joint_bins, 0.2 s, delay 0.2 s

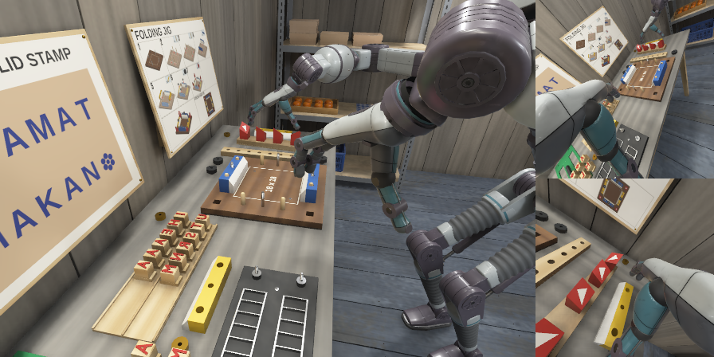R joints 103 82 -69 120 54 -71 63, 685 -458 48, 1 0 -100, 94 -34 1, 119, tips 22 -35 140, 30 150 140, 6 151 141. L joints 147 69 -99 103 117 -65 -30, 707 318 218, 2 -1 -100, -48 88 -2, 119, tips 21 35 140, 30 -151 139, 6 -151 141. Torso joints 289. Camera 893 695 479, -14 -86 -50, -99 15 1

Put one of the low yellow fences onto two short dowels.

128 128 128 128 128 128 128 255 128 128 128 128 128 128 128 128 128 127 128 128 127 128 128 127 255 128 128 128 128 128 128 128 128 128 128
